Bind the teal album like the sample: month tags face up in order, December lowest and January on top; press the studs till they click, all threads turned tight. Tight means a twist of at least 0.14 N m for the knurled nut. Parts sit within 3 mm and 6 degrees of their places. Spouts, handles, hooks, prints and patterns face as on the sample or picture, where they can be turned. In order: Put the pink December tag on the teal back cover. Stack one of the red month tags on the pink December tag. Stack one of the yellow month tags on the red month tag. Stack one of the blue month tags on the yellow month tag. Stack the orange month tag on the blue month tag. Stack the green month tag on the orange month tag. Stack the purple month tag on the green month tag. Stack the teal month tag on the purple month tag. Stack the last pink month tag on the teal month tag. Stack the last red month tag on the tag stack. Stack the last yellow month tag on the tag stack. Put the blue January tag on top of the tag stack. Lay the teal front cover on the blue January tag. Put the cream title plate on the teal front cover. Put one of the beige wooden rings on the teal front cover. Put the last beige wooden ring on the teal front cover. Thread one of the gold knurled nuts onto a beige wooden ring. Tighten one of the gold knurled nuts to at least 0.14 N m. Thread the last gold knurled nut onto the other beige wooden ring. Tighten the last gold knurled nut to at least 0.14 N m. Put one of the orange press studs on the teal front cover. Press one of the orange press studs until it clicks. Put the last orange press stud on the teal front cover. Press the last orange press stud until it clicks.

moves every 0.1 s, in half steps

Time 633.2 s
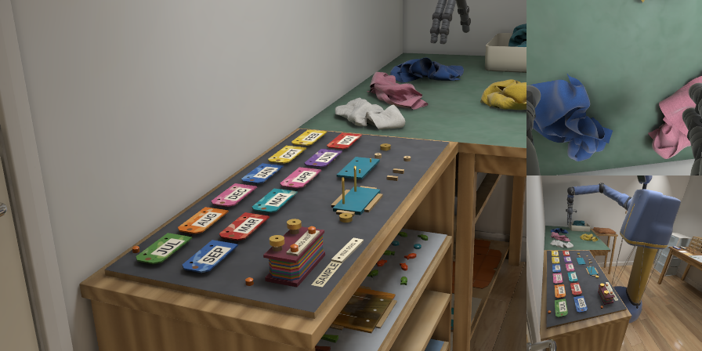C520 R636604824499600500437500422152t500408677i515590678m485590678e737489796

R500496497
B500502500
B499508500
B497517500
B495526500
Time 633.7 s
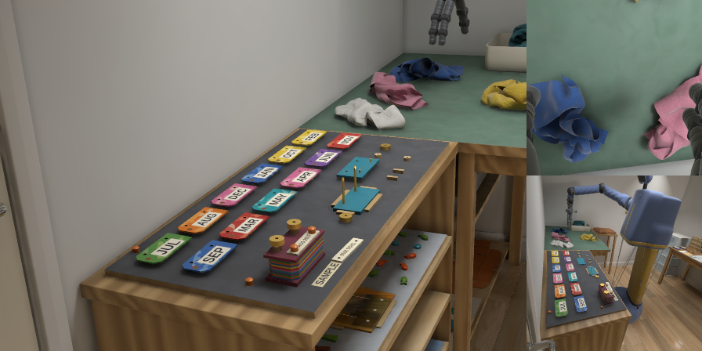C520 R634605821499600500437499422152t500408677i515590678m485590678e735489793

R499492492 B494535501
B493543501
B492550501
B490555501
B489561501
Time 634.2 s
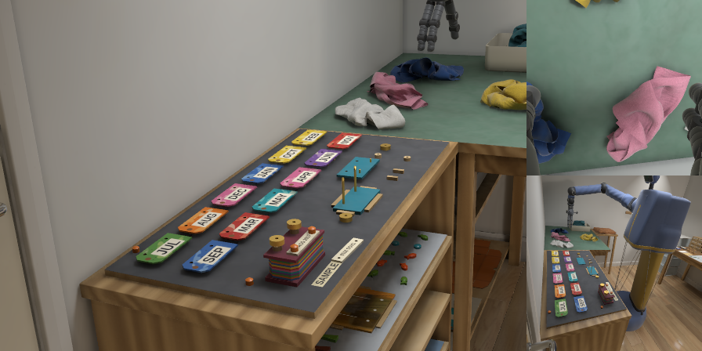C520 R620604798499600500437499422152t500408677i515590678m485590678e723489773

B489565501
B489569501
B488571501
B488573501
B488573502
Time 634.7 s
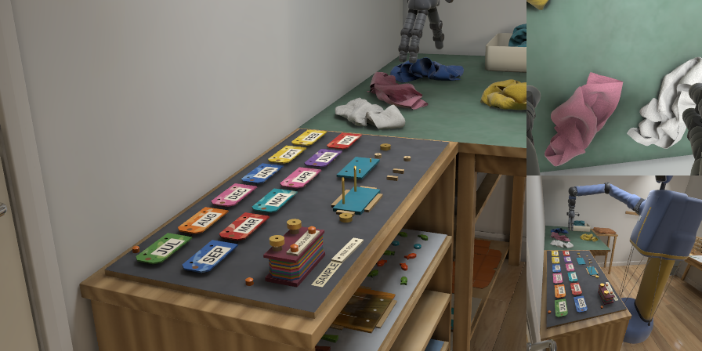C520 R601604766499600500438500422152t500408677i515590678m485590678e705489741

B488571502
B488568501
B488565501
B489561501
B491556501
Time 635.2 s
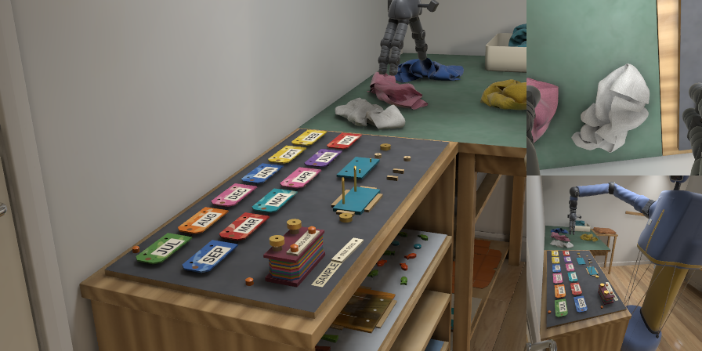C520 R584604735499600500438500422152t500408677i515590678m485590678e687489710

B492549501
B493542501
B494534501
B496526500
B497517500
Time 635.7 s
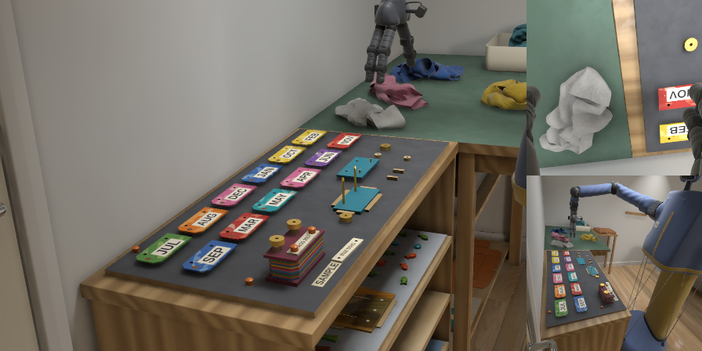C520 R574604718499600500438500421152t500408677i515590678m485590678e677489692

B499508500
hold
hold
hold
hold
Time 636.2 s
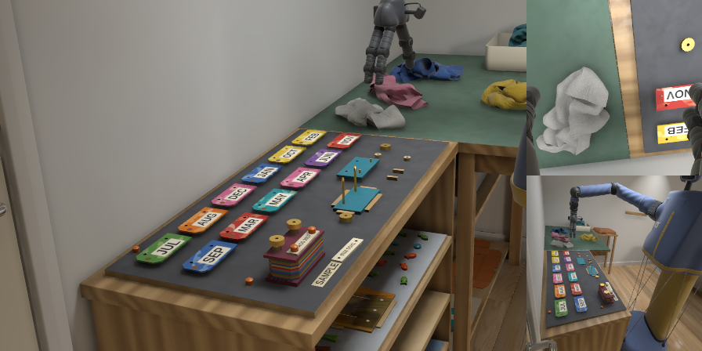C520 R574604718499600500438499421152t500408677i515590678m485590678e676489690

R496496482500496500500t500502500i500498500m500498500
R492500468500490500500t500511500i500489500m500489500
R484506445500478500500t500512500i500488500m500488500
R479510423500468500500t500510499i500490499m500490499
R472514405500460500500t500508499i500490499m500490499e476496502
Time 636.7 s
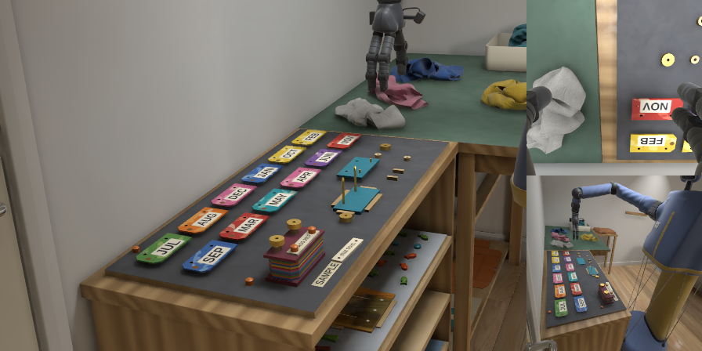C520 R570606705499600500453500412132t500422677i515576678m485576678e674489691

R469514396500452500500t500507500i500489500m500489500e469492501
R469514390499448502500t500506500i500488500m500488500e464494500
R469516390497446500500t500506500i500495500m500495500e459494501
R470516391497444500500t500507500i500495500m500495500
R469514393497442500500t500508500i500496500m500496500
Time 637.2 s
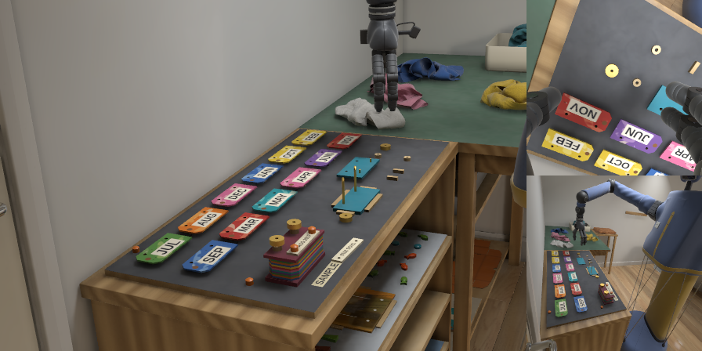C520 R562611677500600500500500400109t500432677i515564678m485564678e663486691

R467514392497442500500t500500501
R467514392497442500500t500512501i500487500m500487500e432494496
R469514390499442502500t500503500i500499500m500499500e428490492
R469514390499444502500e428494492
R470516391497444500500t500498499e422498490
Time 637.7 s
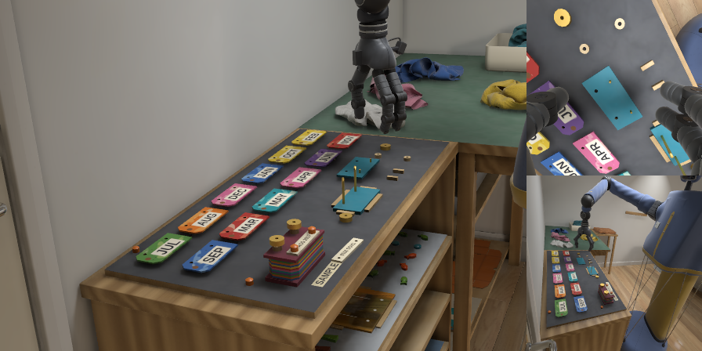C520 R554616649500600500550500413099t500438677i515559678m485559678e645483689

R469516393498444499500i500502500m500502500
R467516392498446499500
R469516390497450500500e407506479
R469516390497452500500e407504476
R469514393499456502500e406504471
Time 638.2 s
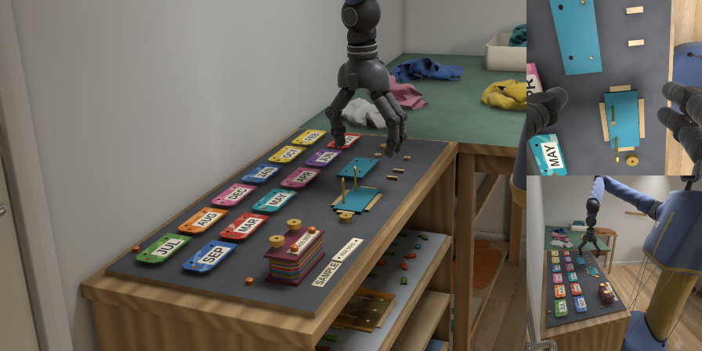C520 R545621622501600499584499445100t500438677i515560678m485560678e619483684

R472514398499468502500e410508469
R475512410499482502500
R480506434
R489504459
R497502480
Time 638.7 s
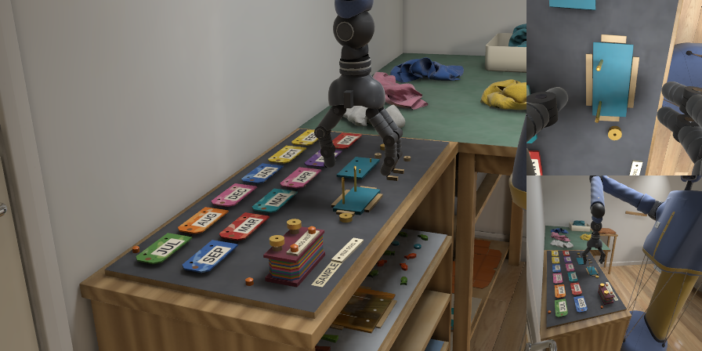C520 R540624605501600499590499456100t500438677i515560678m485560678e600484676

hold
hold
R500496497
hold
hold
R500496497
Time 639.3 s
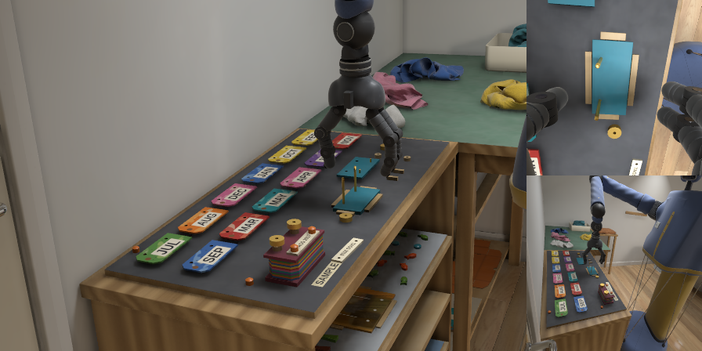C520 R540624604501600499590499455100t500438677i515560678m485560678e599484676

R499494494
hold
hold
hold
R501488498t500508500i500493500m500493500
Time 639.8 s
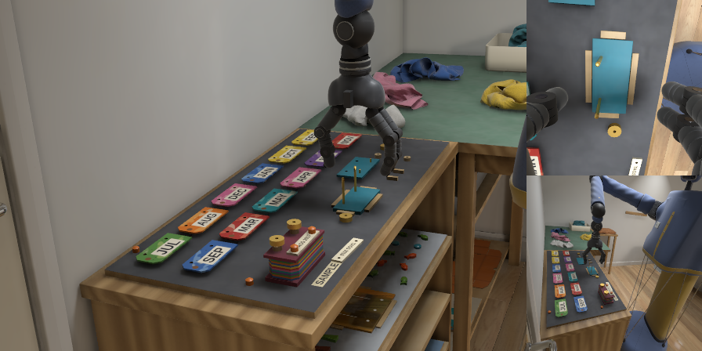C520 R540623604501600499590499455100t500438677i515560678m485560678e599484676

R498476499t500513500i500488500m500488500
R487470500i500488500m500488500
R472472501i500488500m500488500
R447484507t500508500i500488500m500488500e478488483
R423500511t500511500i500488500m500488500
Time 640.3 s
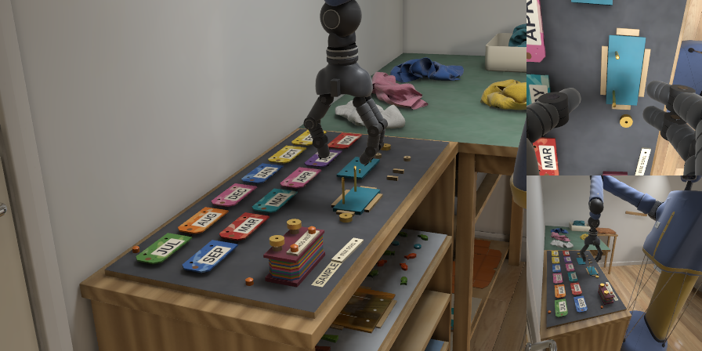C520 R532618605501600499590499456066t500454677i515542678m485542678e598480674

R408510515t500512500i500488500m500488500
R402514516t500512500i500495500m500495500
R401516517t500505500i500495500m500495500
R402522516t500505500i500496500m500496500e442522470
R402526516502500501500t500506499i500494499m500494499
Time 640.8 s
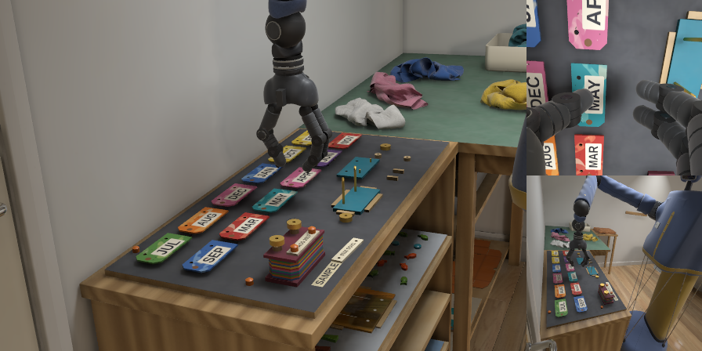C520 R506623610502600499590498456042t500467677i515532678m485532678e584484667

R403528514t500502500i500498500m500498500
R404530517
R405530518t500499500
R415530515e447530464
R426524511
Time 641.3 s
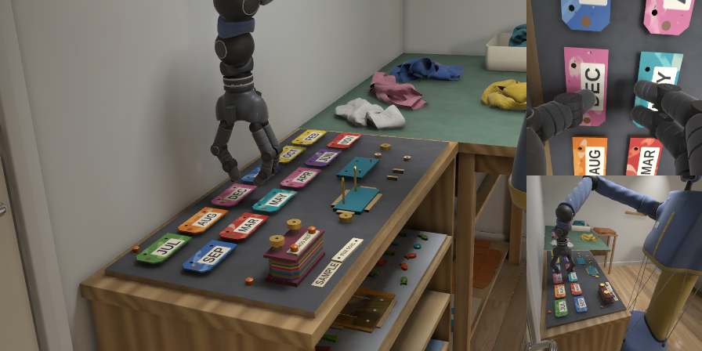C520 R482631615502600499590497456039t500469676i515530678m485530678e568492658

R445516506
R468508503
R486502502
hold
hold
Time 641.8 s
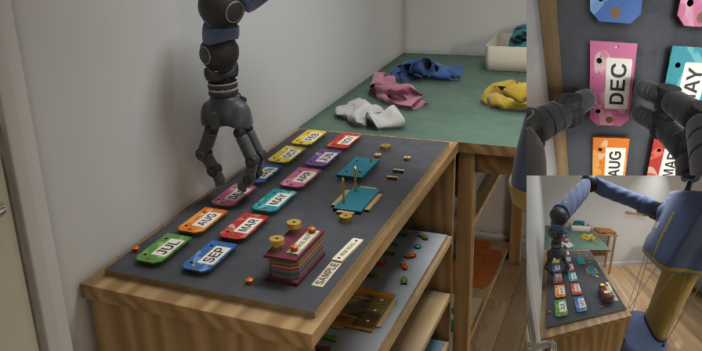C520 R476633616501600499590498456039t500469676i515530678m485530678e563495654

hold
R500504497
R498512499
R500518500
R501516498
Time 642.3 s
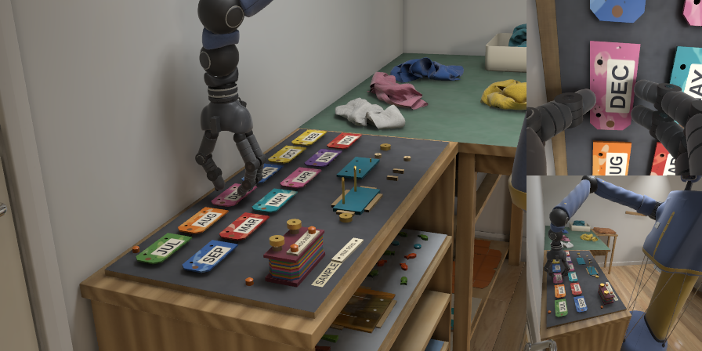C520 R476636617501600499590499456039t500469676i515530678m485530678e563497654

hold
R500500497
hold
hold
Rt500504500i500496500m500496500
Rt500505500i500495500m500495500
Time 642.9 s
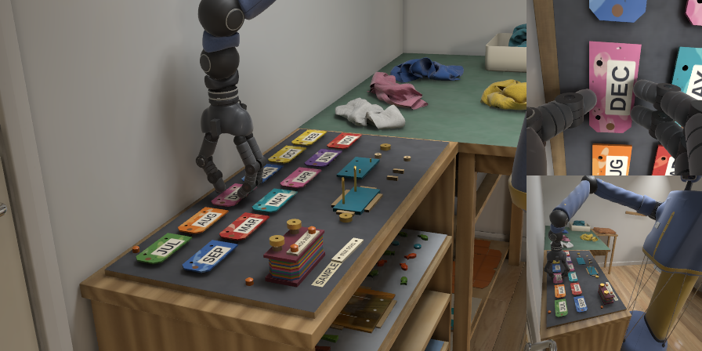C520 R476637617501600499590499456036t500470676i515529678m485529678e563497654

Ri500495500m500495500
Rt500505500i500495500m500495500
Rt500505500i500495500m500495500
Ri500495500m500495500
Rt500505500i500495500m500495500
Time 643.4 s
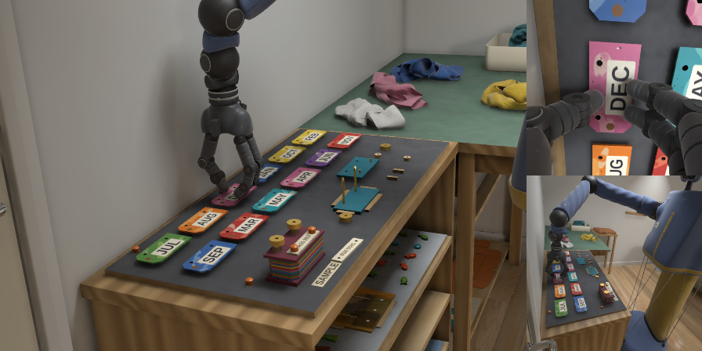C520 R476637617501600499590499456021t500478676i515521678m485521678e563497654

Rt500504500i500495500m500495500
Rt500504500i500495500m500495500
Rt500504500i500495500m500495500
Rt500504500i500495500m500495500
Rt500504500i500495500m500495500
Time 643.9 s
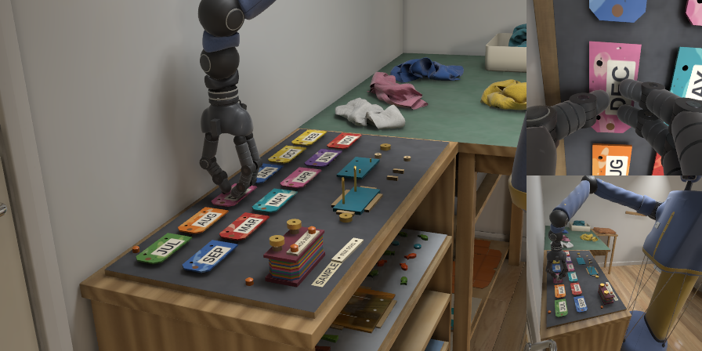C520 R476637617501600499590499456007t500484676i515514678m485514678e563497654

Rt500504500i500495500m500495500
Rt500504500i500495500m500495500
Rt500504500i500495500m500495500
Rt500504500
R501496498t500502499i500498499m500498499
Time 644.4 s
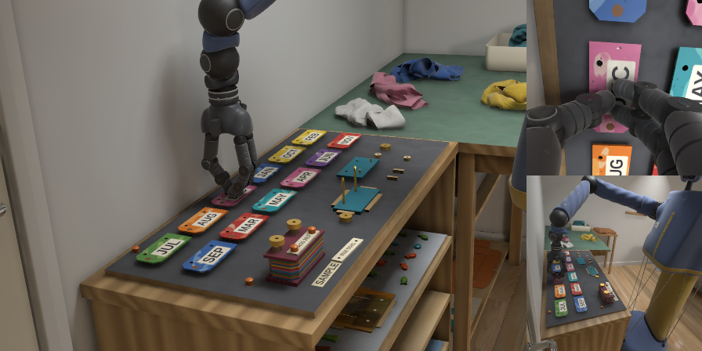C520 R476637617501600499590499456000t500490676i515507678m485507678e563497654

R502484497t500505498i500495498m500495498
R505472496t500508497i500493497m500493497
R520462493t500509496i500492497m500492497
R541460489t500503499i500497499m500497499
R571464484t500500501i500499500m500499500e542470530
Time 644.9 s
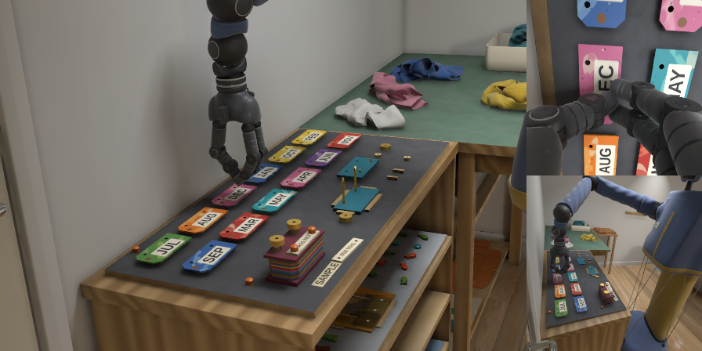C520 R482629616501600500590499456000t500492675i515505677m485505677e567493657

R593468478t500500501e555474540
R607472476t500501500i500499500m500499500e561476542
R607472476i500500499m500500499e561478539
R610476476t500501500i500500499m500500499e560480536
R611478474e560484536
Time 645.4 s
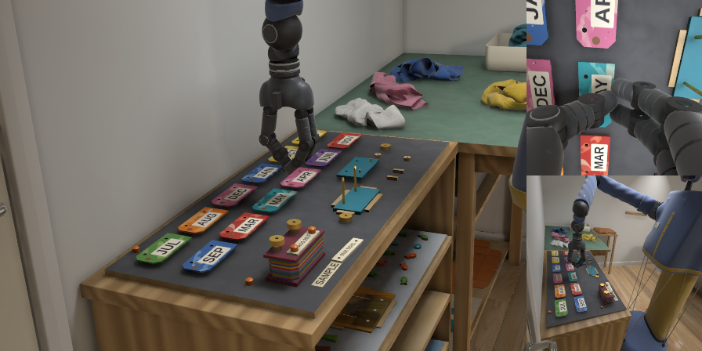C520 R509623610500600500590500455000t500492676i515506677m485506677e582485667

R611484474t500501499i500499500m500499500e559490535
R610488476t500501499e556496533
R604494476e551500529
R593496478e545500524
R568498484e532500517
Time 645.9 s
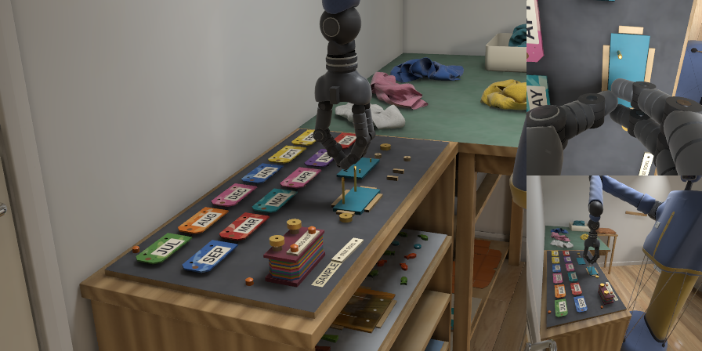C520 R536621604500600499590500455000t500492676i515506678m485506678e596483674

R543498490e521502511
R519498492e511502506
hold
hold
hold
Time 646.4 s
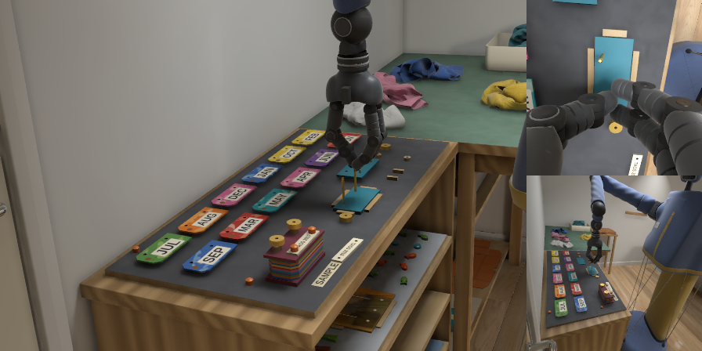C520 R539621604501600499590499455000t500492676i515506678m485506678e599482675

R501498498
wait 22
R500496497
R493496500t500498500i500502500m500502500
R482494501t500489501i500511501m500511501
R458496505t500480501i500520501m500520501
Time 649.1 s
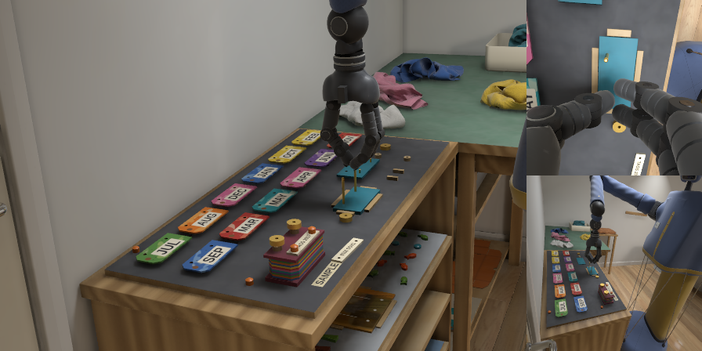C520 R538621604501600499590499455000t500489676i515509678m485509678e598482675

R434498510t500480500i500521500m500521500
R415500515e460504480
R403502518t500494500e454506477
R399508520e448512473
R399516520
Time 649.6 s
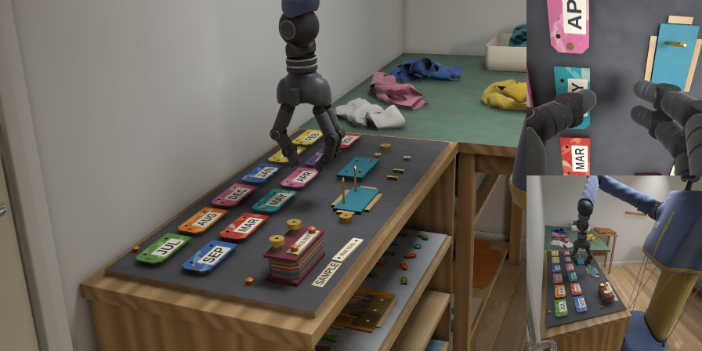C520 R513622609502600499590498456038t500469677i515529678m485529678e587483669

R399522520
R401526520
R401530520
R403530518e438530460
R411528517502500501500
